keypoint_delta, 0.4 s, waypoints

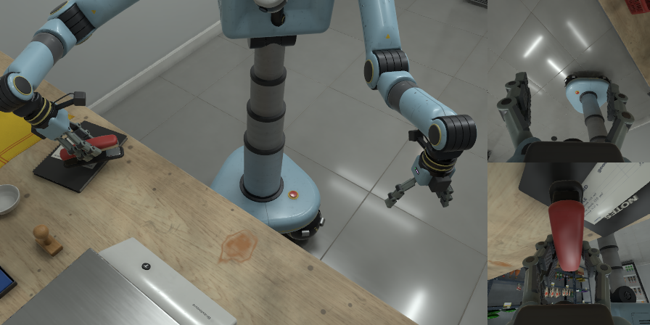R -373 770 704, 46 88 13, -27 0 96, 34. L 401 804 565, 0 100 0, -99 0 -12, 104. Camera 854, 0 76 65, 100 0 0

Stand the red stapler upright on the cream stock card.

R445521537496499524499500493 L500500500500501499500500499
